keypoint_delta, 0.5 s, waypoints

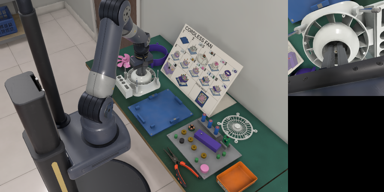R -7 1031 1158, 0 100 1, -86 0 -51, 10. Base. Camera 1128, 0 72 70, 100 -1 0

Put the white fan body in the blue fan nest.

R590493381491501494508500503 B500500500
